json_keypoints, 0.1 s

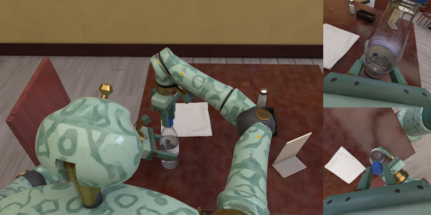R 565 -87 220, 0 0 -100, -91 42 0, 30. L 566 -90 77, 21 -83 -51, -97 -25 0, 61. Camera -182 -171 931, 74 10 -66, 9 -99 -5
{"right": {"points": [565.8, -88.0, 339.6, 588.3, -98.1, 219.5, 542.6, -76.9, 219.7]}, "left": {"points": [540.9, 10.7, 138.5, 527.1, -99.5, 77.5, 605.4, -79.6, 77.4]}}

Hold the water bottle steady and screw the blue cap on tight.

{"right": {"points": [567.1, -88.4, 335.2, 578.8, -103.7, 215.1, 552.4, -72.8, 215.5]}, "left": {"points": [541.1, 10.7, 138.7, 529.6, -98.9, 77.8, 603.4, -80.2, 77.8]}}
